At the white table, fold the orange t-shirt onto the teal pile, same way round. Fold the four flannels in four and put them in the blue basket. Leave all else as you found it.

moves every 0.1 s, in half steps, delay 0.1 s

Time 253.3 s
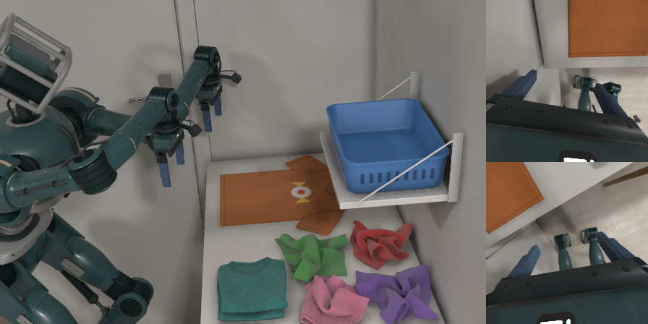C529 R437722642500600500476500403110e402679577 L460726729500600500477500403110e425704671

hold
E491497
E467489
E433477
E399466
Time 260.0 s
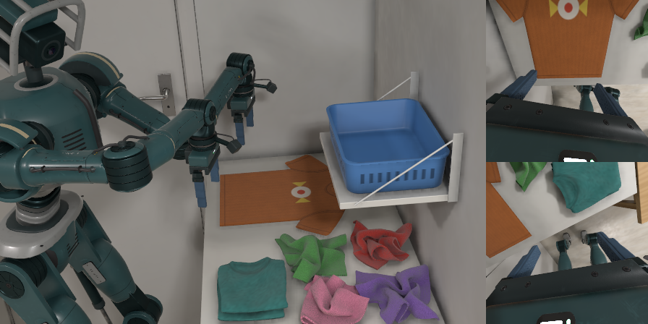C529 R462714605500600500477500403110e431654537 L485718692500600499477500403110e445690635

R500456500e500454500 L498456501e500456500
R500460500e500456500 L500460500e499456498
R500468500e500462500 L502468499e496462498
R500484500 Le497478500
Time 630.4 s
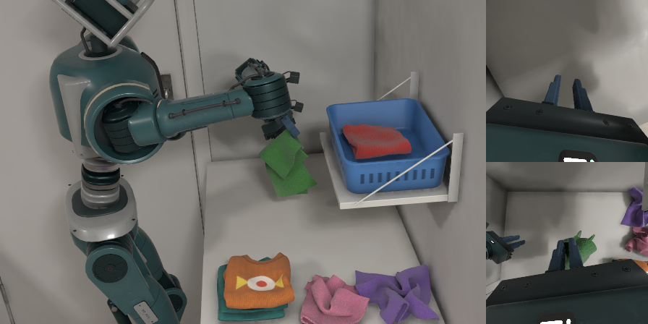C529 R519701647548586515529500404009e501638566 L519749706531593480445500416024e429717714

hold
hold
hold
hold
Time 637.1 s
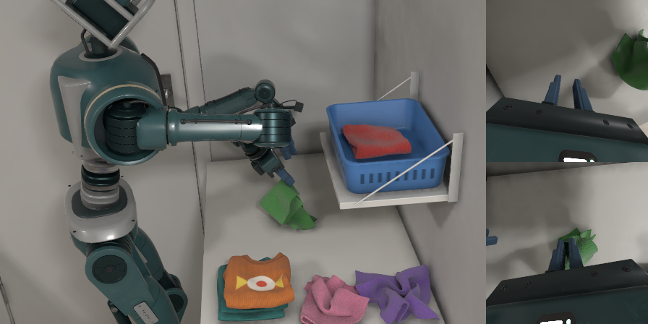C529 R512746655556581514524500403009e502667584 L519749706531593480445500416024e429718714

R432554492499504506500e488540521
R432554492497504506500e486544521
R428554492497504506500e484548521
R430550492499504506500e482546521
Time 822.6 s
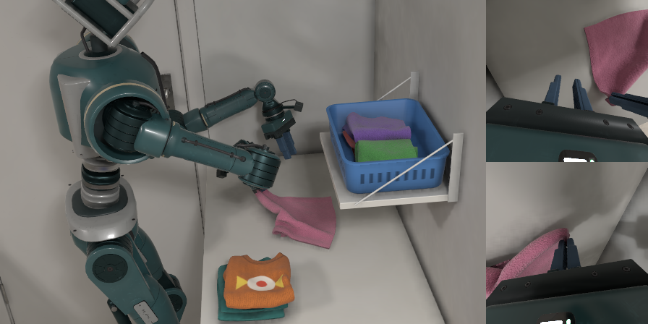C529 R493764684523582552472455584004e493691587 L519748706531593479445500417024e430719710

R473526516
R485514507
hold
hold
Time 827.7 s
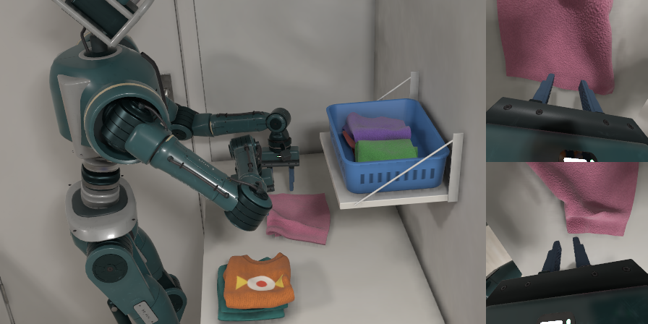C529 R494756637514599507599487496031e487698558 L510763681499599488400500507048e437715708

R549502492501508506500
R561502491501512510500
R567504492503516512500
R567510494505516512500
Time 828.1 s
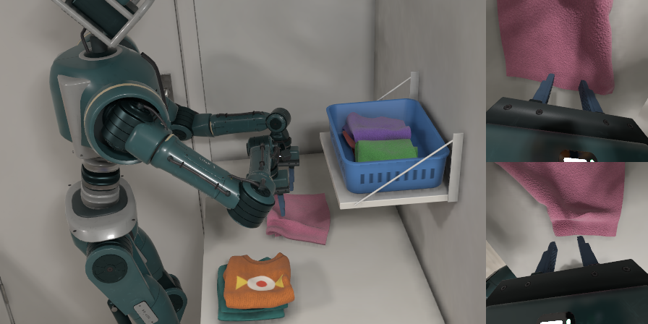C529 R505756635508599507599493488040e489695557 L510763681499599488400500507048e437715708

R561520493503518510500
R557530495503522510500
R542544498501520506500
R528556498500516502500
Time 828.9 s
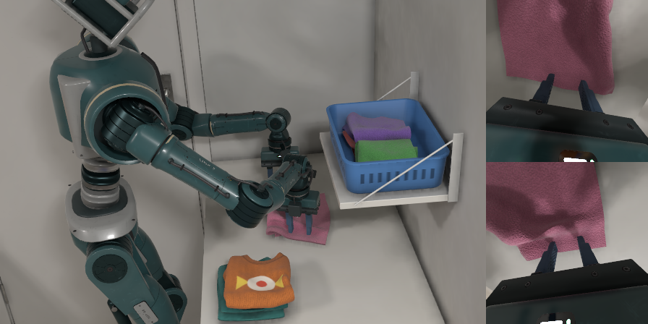C529 R518771634503600508595500469040e487699563 L510763681499599488400500507048e437715708

R500500500
hold
hold
R500502500
R500506500
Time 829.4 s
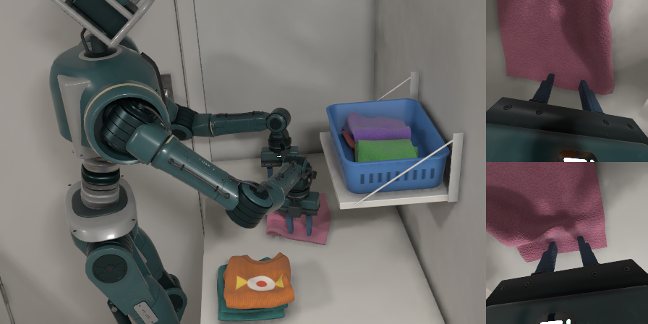C529 R518771634503600508595500468040e487699563 L510763681499599488400500507048e437715708

R500508500
R500508500
R500506500
R500506500
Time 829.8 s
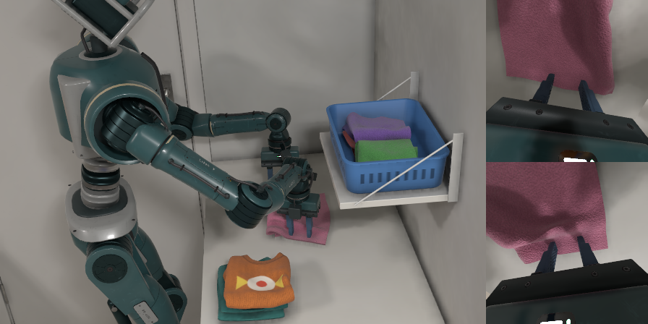C529 R519773634503600508595500468040e487700563 L510763681499599488400500507048e437715708

R500508500
R500508500
hold
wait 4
R500506500500500500497
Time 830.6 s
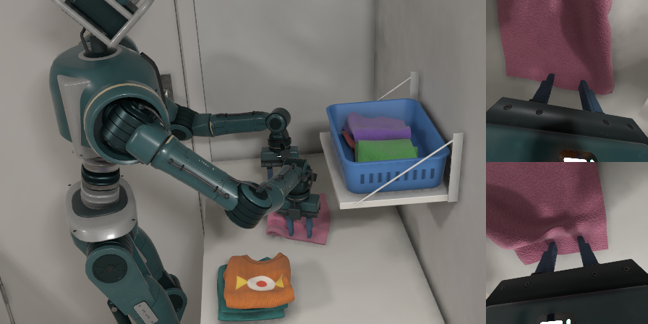C529 R519773634503600508595500469040e487700563 L510763681499599488400500507048e437715708

hold
R500506500500500500497
hold
R498506498500500500497
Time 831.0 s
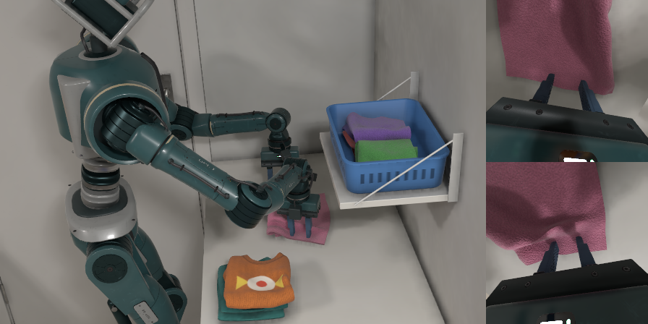C529 R519773634503600508595500469035e487700563 L510763681499599488400500507048e437715708

hold
R498506498500500500497
hold
R498506498500500500497
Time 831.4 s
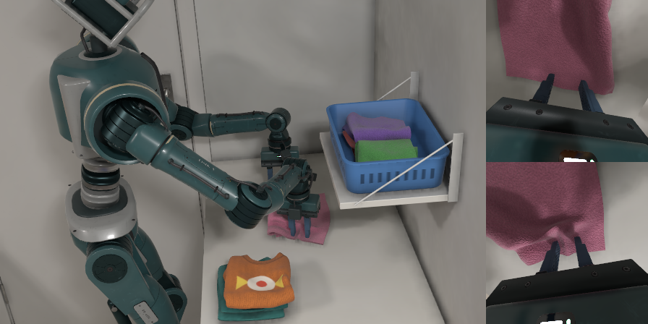C529 R519773634503600509595500469027e487700563 L510763681499599488400500507048e437715708

hold
R500508498500500500497
hold
R498506498500500502497
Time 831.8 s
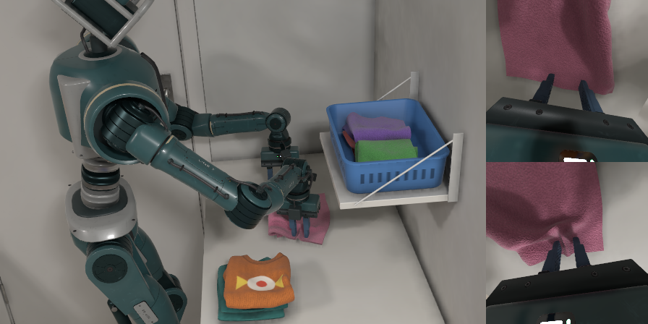C529 R519773634503600509595500469024e487700563 L510763681499599488400500507048e437715708

hold
R500506498500500500497
hold
R498508498498500500497
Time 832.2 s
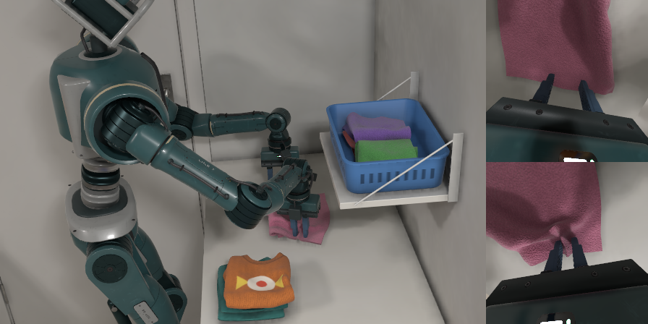C529 R519773634503600509595500469019e487700563 L510763681499599488400500507048e437715708

hold
R498506498500500502497
hold
R498508498500500500497
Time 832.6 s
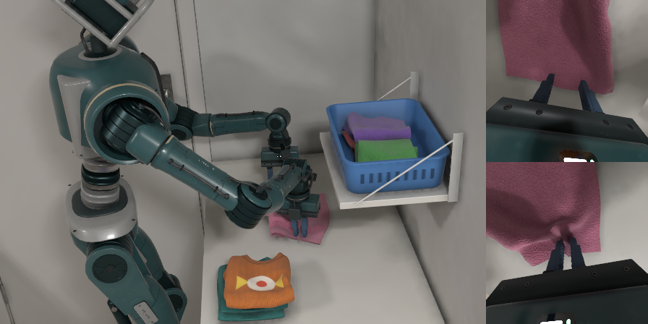C529 R519773634503600509595500469014e487700563 L510763681499599488400500507048e437715708

hold
R498506498500500500497
hold
R500508498498500502497
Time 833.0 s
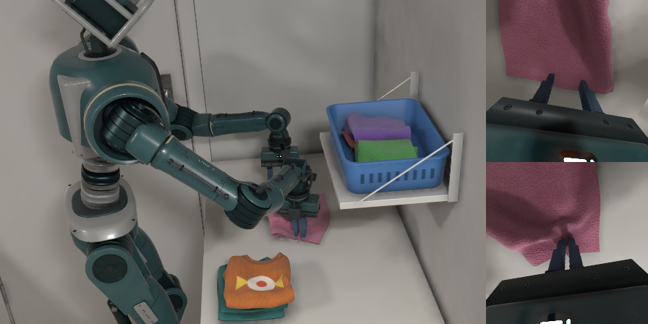C529 R519773634503600509595500469009e487700563 L510763681499599488400500507048e437715708

hold
hold
R500506498
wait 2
R500494498500500496490
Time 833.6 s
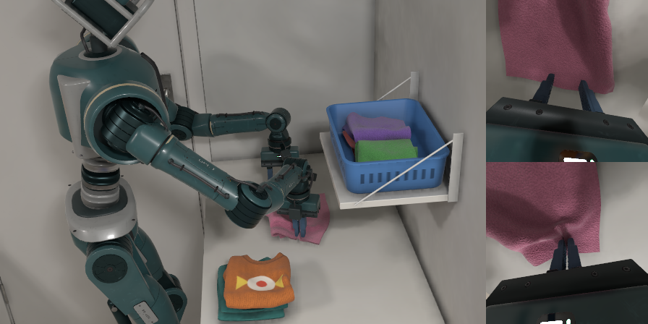C529 R519773634503600508595500469005e487700564 L510763681499599488400500507048e437715708

R502480500499500494500
R502460502497498490500
R503444506497496488500
R503436506497496486500
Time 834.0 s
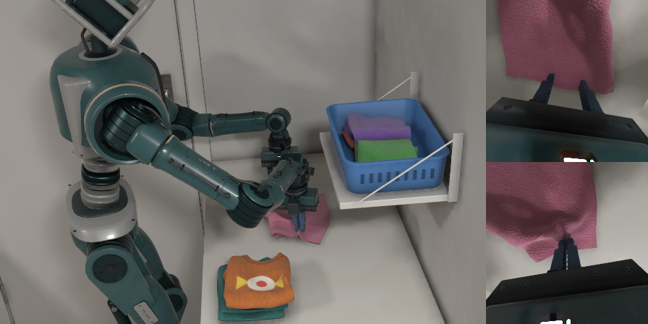C529 R519766635509599507595493471004e488698562 L510763681499599488400500507048e437715708

R503436508497496486500
R503438510499494486500
R501440514501492486500
R501440516501492486500
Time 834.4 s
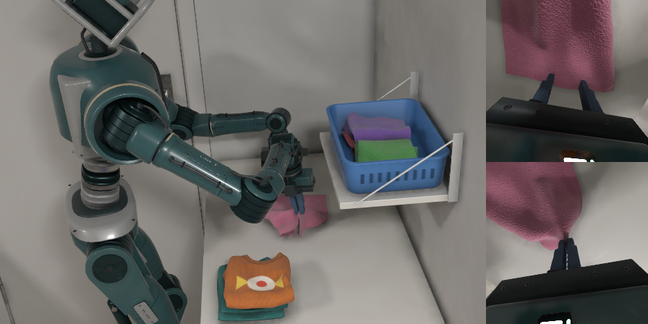C529 R519753637519598507595484475004e490694560 L510763681499599488400500507048e437715708

R499442516501494486500
R499452514501494490500
R499466512501496492500
R499482508
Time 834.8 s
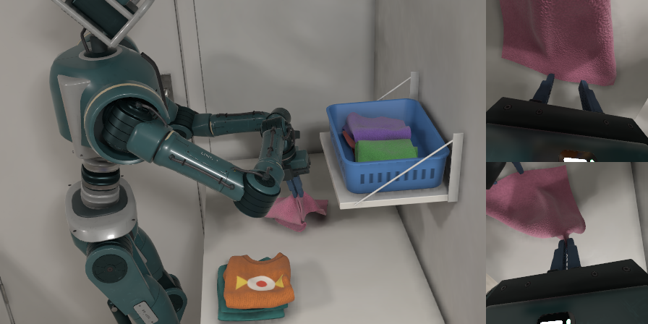C529 R519742640526596509595476478004e492691561 L510763681499599488400500507048e437715708

hold
hold
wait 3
R512506499497496494500
R526512496495494490500
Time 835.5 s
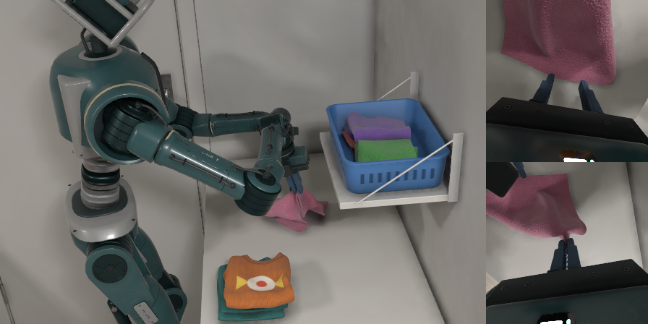C529 R521743640529595508594473480004e492691561 L510763681499599488400500507048e437715708

R541520495493490485500
R549526494492488481500
R551532494492488479500e503496506
R547536496494490481500
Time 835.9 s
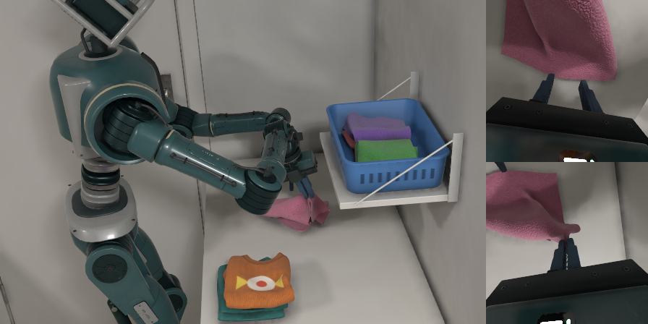C529 R530748639540592506591461489004e493690563 L510763681499599488400500507048e437715708

R543540496495490486500
R539542493497492490500
R537544493499492492500
R535546493499492492500
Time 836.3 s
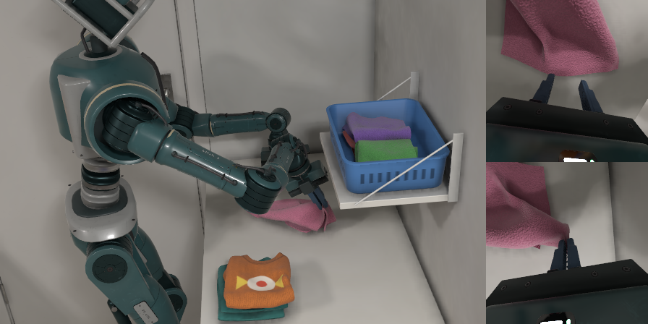C529 R539757638546589506589455495004e492692564 L510763681499599488400500507048e437715708

R531548493499490494500
R527548494498488496500
R520542496500490498500
R514530497500492500500
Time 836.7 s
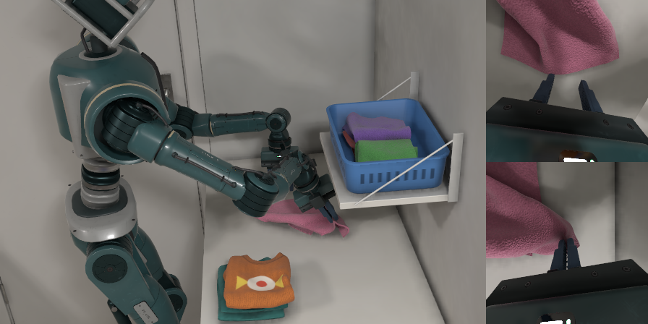C529 R543766637547588509588453501004e491695566 L510763681499599488400500507048e437715708

R508514497
hold
R500500500
hold
L502498500500500500486
L512494497500502500500
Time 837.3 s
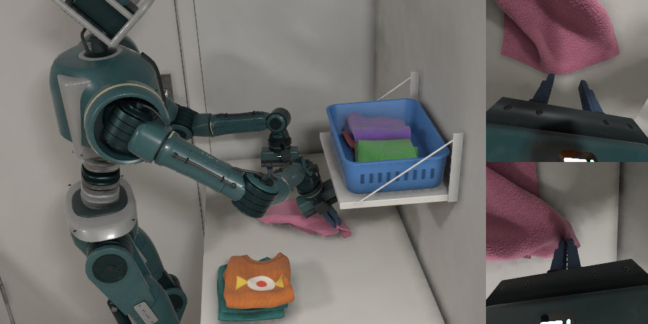C529 R544768636547588510588453503004e491695566 L510763681499599488400500507046e438715708

L525490494
L541486490500504500500
L555486487
L560490481500504500500
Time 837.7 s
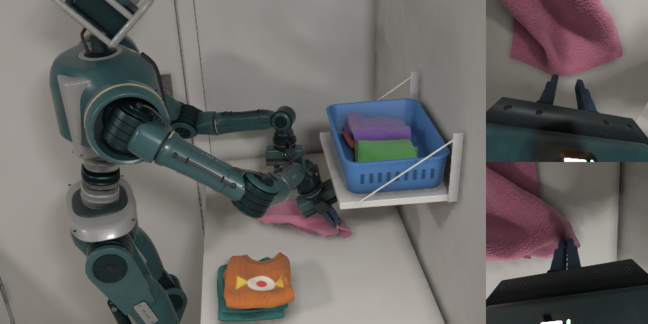C529 R544768637547588510588453503004e491695566 L516761679499599488400500509034e445710704

L562496479500504500500
L560506477500506500500
L556514477500506500500
L542520482
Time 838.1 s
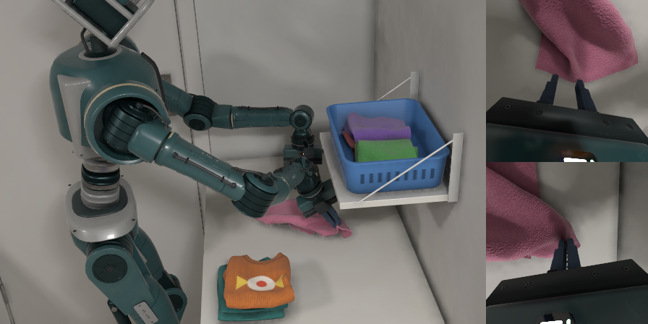C529 R544768637547588509588453503004e491695566 L530762675497599488401499513034e457699695

L529518486502504498500
L513512493
hold
hold
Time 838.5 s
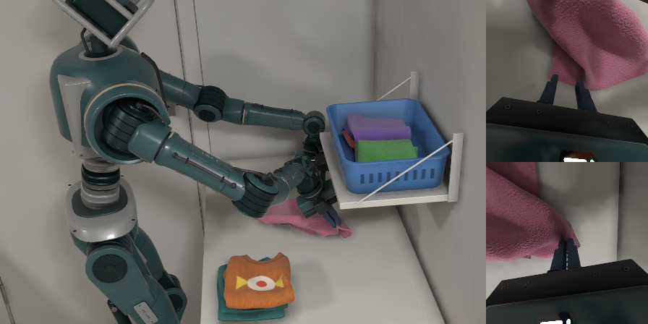C529 R544768636547588510588453503004e491695566 L534764673498599489401499515034e462693690

hold
R500504500500500500522
R500506500
L502500500
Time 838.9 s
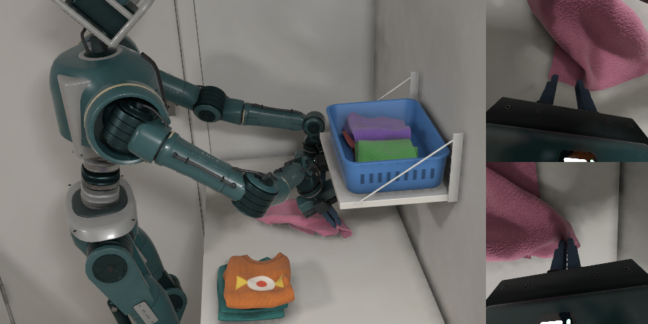C529 R544768636547588510588453503013e490696566 L534764673498599489401500515034e462693690

hold
hold
hold
R498494500 L500500500498492500497
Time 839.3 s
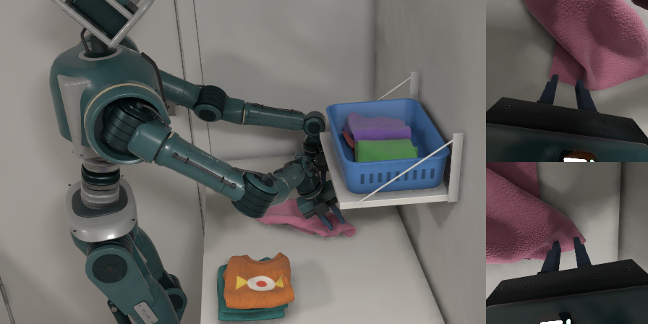C529 R544769637547588510588453503026e490696566 L534764673498599488401500515034e462693690

R496484498502502498500 L500498498494484499500
R494474495 L500496500492474499500
R495470494502504498500 L502496500492468499500
R494470495 L502498498492464501500
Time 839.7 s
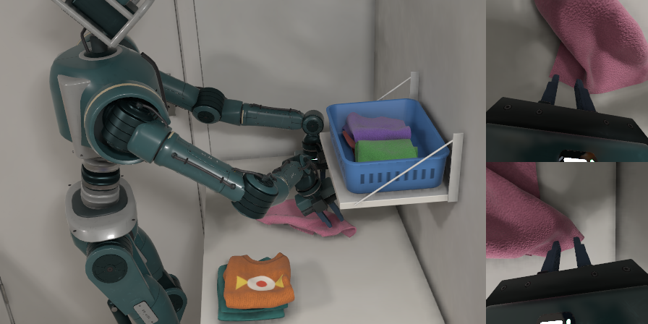C529 R543763636548587510588452501026e491694563 L534763673501599483400500495031e460696692

R497476494502504498500 L502496496490464499500
R499482494504504498500 L502498498492462497500
R501488494504504498500 L504500500492462495500
R501494494504502498500 L506500497494464495500
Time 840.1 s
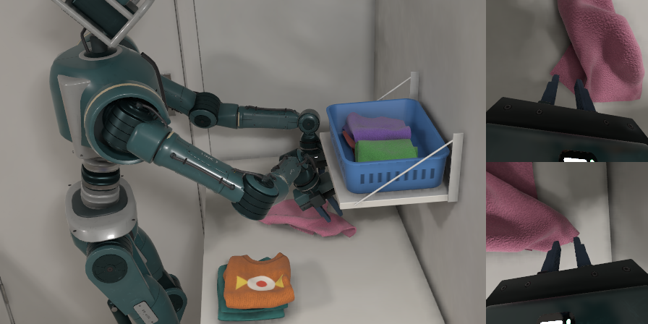C529 R543760634549586511587451497026e491693561 L535763672509597478405501468031e456701694

R501496492504502498500 L506500499494464495500
R501494494504502498500 L506500497494462495500
R501494494504504496500 L504502498494462495500
R501496492 L505500494497464494500
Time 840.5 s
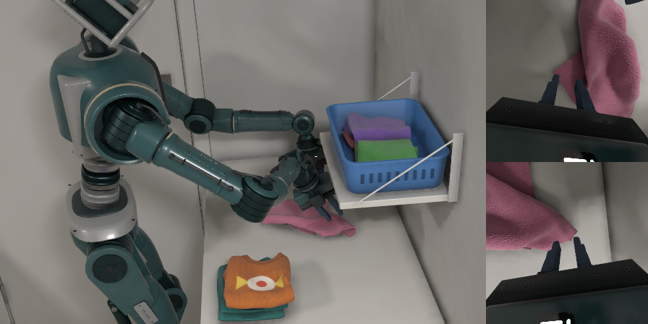C529 R543759633551585512586450494026e490693558 L536763672517596478415502447031e452706695

R501496492502504498500 L506500497497464494500
R501494494504502498500 L506500495494464495500
R501496492504502496500 L506502495494462495500
R501498490504504496500 L507502493496462496500
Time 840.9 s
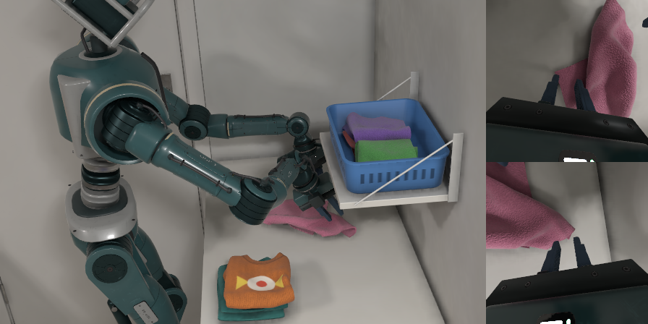C529 R543758632553584513585448491026e489694556 L537763671526595480433503426031e448710693

R503498492504504498500 L506502495496464496500
R503496492504502498500e501494490 L506502495495464494500
R501498492504502498500 L506502495495462494500
R501498490504504496500 L507502493495462494500
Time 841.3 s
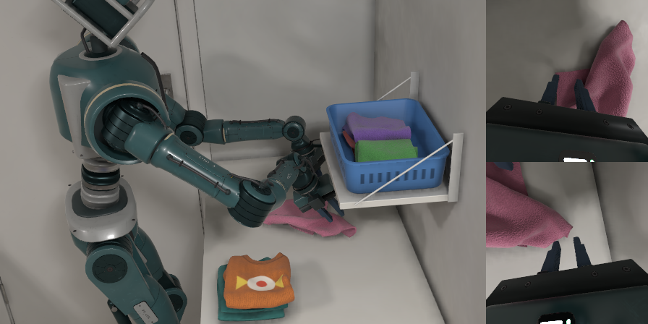C529 R543757630554583515584447488026e489693554 L539763669535592485458502409031e445713691

R501498490 L507502493496464496500
R503498492502502498500 L505504494496470496500
R501500494502502498500 L504502496498480498500
L502502498498490498500
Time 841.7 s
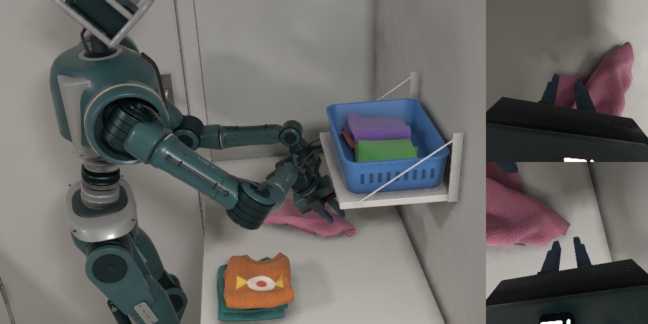C529 R544757628556582515583446485026e488693552 L540764668539591490475500403031e444714687

hold
hold
hold
L498522500502500502500
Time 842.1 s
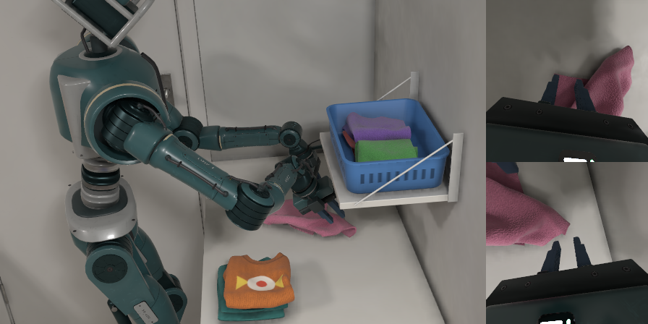C529 R544757628556581515583446485026e488693551 L540764668540591490477500403031e443715687

L496540500
L496532500
L498512500
hold
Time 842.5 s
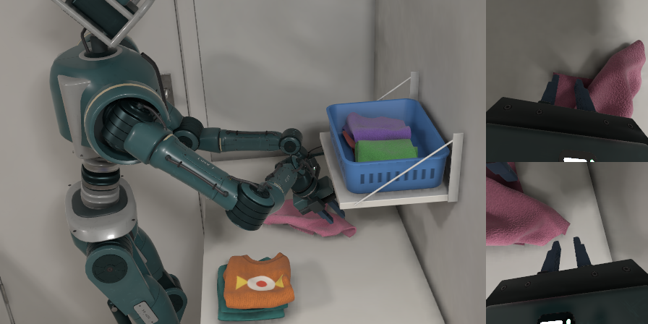C529 R544757628556581515583446485026e488693551 L539769668539591491477500403031e443715686

hold
L500502500
L500506500
L500508500
L500508500
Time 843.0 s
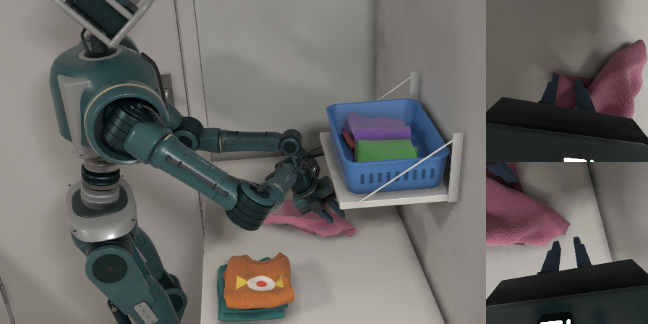C529 R544757628556581515583446485026e488693551 L539770668540591491477500403031e443715686

L500508500
L500510500
L500512500
L500512500
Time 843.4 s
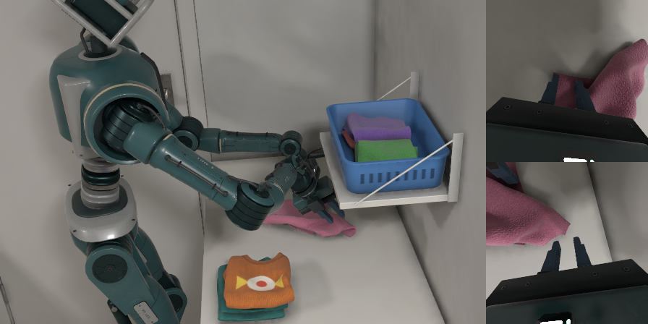C529 R543757628556581515583446485026e488693551 L540771668540591491477500403031e444714686

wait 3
L498510502
R502500500
hold
hold
L498510502500498502497
hold
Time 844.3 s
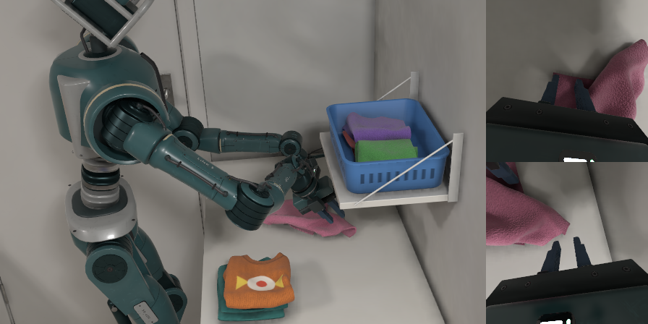C529 R544757628556581515583446485026e488693551 L540771668540591491477500403028e444714686

L498512500500500502497
hold
L498510500500500502497
hold
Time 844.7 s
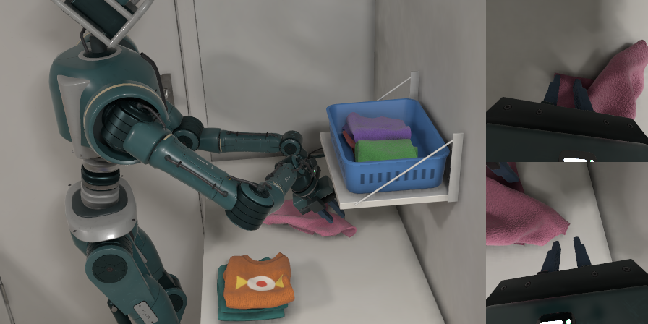C529 R544757628556581515583446485026e488693551 L540771668540591491477500403023e444714686

L498512502500500502497
hold
L496512502500500500497
hold
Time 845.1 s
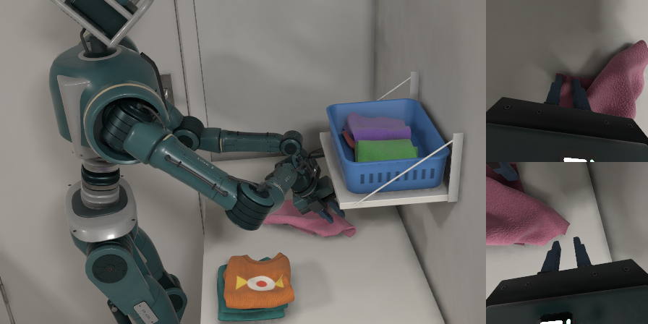C529 R544757628556581515583446485026e488693551 L540771668540591491477500403018e444714686

L496512500502500502497
hold
L496512500500500502497
hold
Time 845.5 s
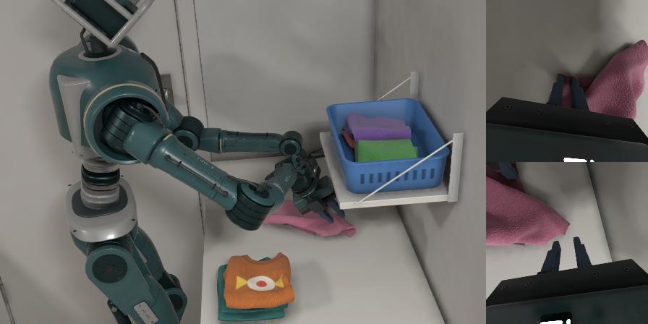C529 R544757628556581515583446485026e488693551 L540771668540591491477501403013e444714686

L496512502500500502497
hold
L496512502500500502497
hold
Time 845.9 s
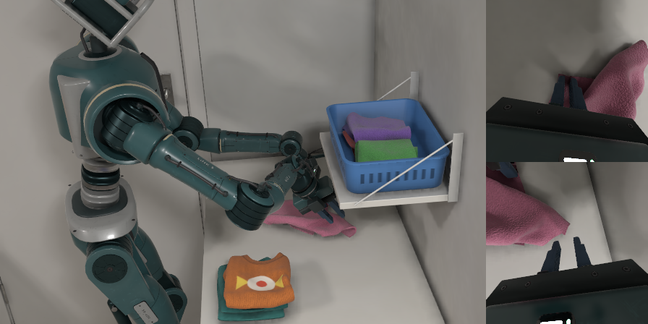C529 R544757628556581515583446485026e488693551 L540771668541591491477501403007e444714686

L496512502500500502497
hold
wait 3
L496512500500498504507
hold
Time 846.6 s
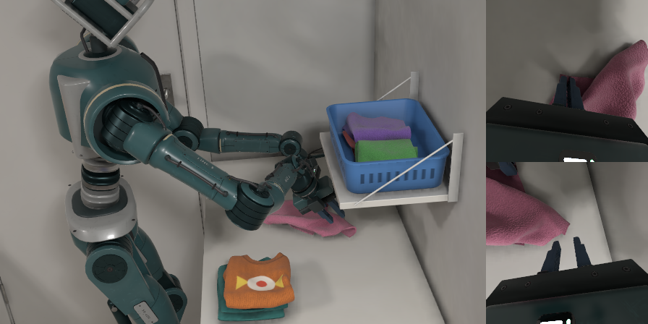C529 R544757628556581515583446485026e488693551 L540771668540591491477500403005e444714686

hold
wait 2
L495500506500502502490
L493484513500504502500
L494466526500504502500
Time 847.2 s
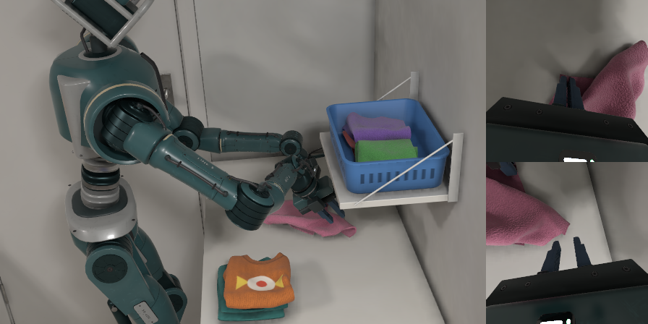C529 R544757628556581515583446485026e488693551 L539770669539591490476500403004e443715687

L495450534500506500500
R500500500 L495446540500510500500
L494448546500514498500
L496454548498516498500
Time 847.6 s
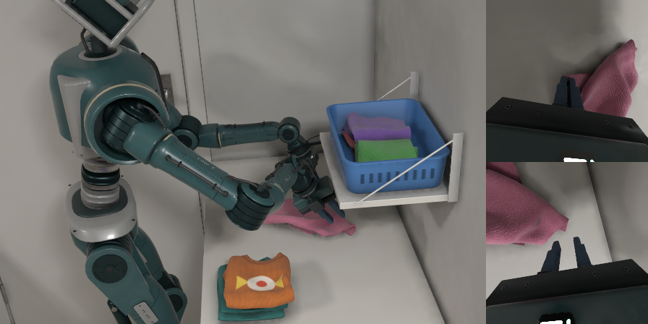C529 R544757628556581515583446485026e488693551 L538760676538592488471500404004e442715693

L496458550498516498500
L495460554498516498500
L495466554498514498500
L498476546500512498500
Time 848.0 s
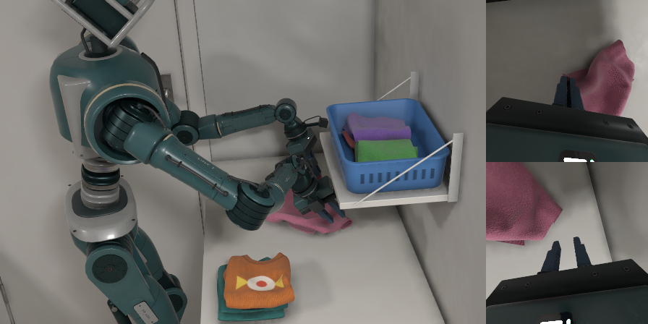C529 R544757628556581515583446485026e488693551 L537752687539591483460500408004e441714702

L499484534500510498500
L500492518
L499496508
hold
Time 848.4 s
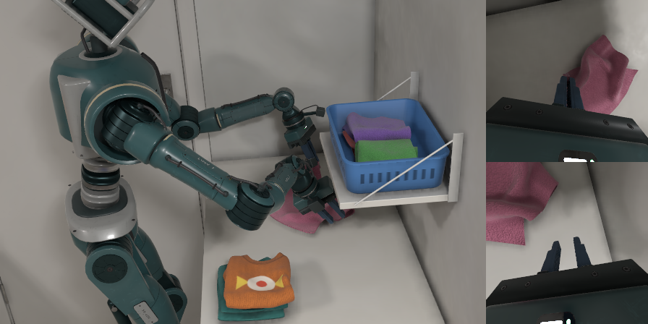C529 R544757628556581515583446485026e488693551 L537749693539590481455500411004e441714705

L500500500
hold
hold
R498500500500498502474
R492502505498494504500
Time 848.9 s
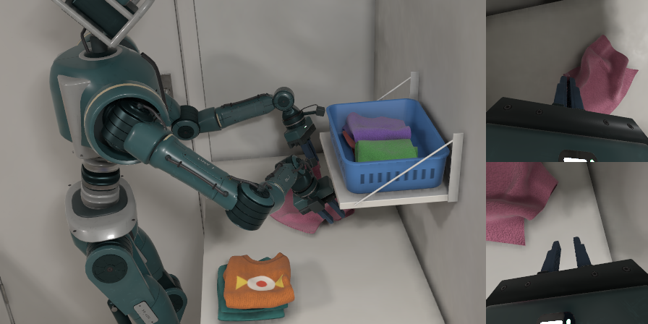C529 R544757628556582516583446485024e488693551 L536749693539590481455500410004e441714705

R483502511497490508500
R472504518495484512500
R466506519493480515500
R462508523490476517500
